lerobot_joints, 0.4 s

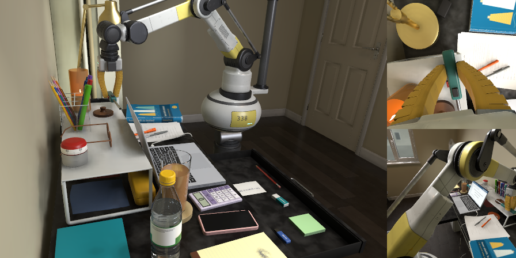R joints 71 49 109 -10 93 -77, 213 -676 241, -18 -1 -98, -9 100 1, 21. Torso joints 40. Camera 1458 -774 590, -87 33 -37, 33 94 5
{"j1.pos": 71.1, "j2.pos": 49.3, "j3.pos": 108.7, "j4.pos": -9.9, "j5.pos": 92.9, "j6.pos": -76.7, "grip.pos": 19, "t1.pos": 39.6}

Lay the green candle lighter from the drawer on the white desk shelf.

{"j1.pos": 69.4, "j2.pos": 51.6, "j3.pos": 110.9, "j4.pos": -9.5, "j5.pos": 92.4, "j6.pos": -75.5, "grip.pos": 4, "t1.pos": 39.7}
